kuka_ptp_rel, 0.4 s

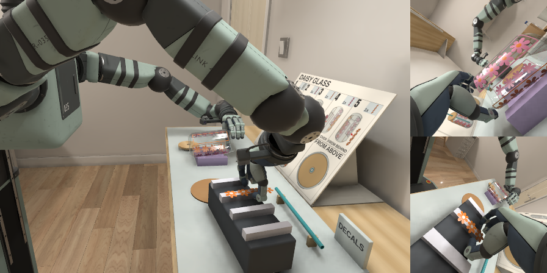R joints 127 23 -3 79 -41 -56 -84, 512 -234 79, -1 0 -100, -14 99 0, 22, tips 14 15 90, 13 64 92, 5 37 62, -8 34 55. L joints 82 28 45 47 -68 -56 -56, 558 85 69, -2 -71 -70, 0 70 -71, 65, tips 14 -1 104, 18 -80 105, 4 -77 105, -10 -74 102. Torso joints 698. Base. Camera 342 -687 356, 16 93 -32, 99 -16 3

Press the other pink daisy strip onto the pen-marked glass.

R: PTP_REL {A1 -0.10, A2 -0.02, A3 0.07, A4 -0.10, A5 0.02, A6 -0.02, A7 0.04}
R: GRIP(22.6)
L: PTP_REL {A1 18.94, A2 -5.68, A3 -24.18, A4 13.73, A5 6.91, A6 11.33, A7 -4.58}
L: GRIP(78.8)
L: SET_thumb({thumb_x -1.4, thumb_y 8.1, thumb_z -1.0})
L: SET_index({index_x -1.1, index_y -2.1, index_z 0.1})
L: SET_middle({middle_x 0.0, middle_y -3.8, middle_z 0.0})
L: SET_ring({ring_x 0.0, ring_y -7.5, ring_z 0.0})
